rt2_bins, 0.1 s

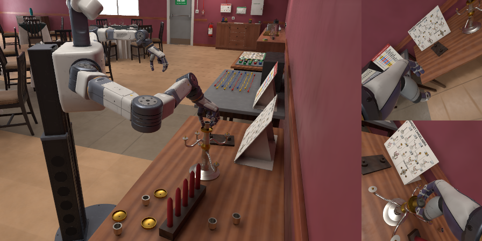R 572 -209 262, -1 0 -100, 100 1 -1, 22, tips 14 28 124, 24 66 125, 5 64 124, -10 41 57, -22 41 51. L 429 399 373, 0 0 -100, -91 42 0, 55, tips 15 -12 125, 24 -82 125, 6 -82 126, -10 -40 66, -21 -39 59. Base. Camera 223 -1291 769, 19 90 -40, 98 -20 2

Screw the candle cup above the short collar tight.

0 128 128 128 129 127 88 236 128 128 128 128 129 128 128 128 128 127 129 127 128 128 128 128 128 128 128 128 128 108 128 128 128 128 128 128 128 128 128 128 128 128 128 128 128 128 128 128
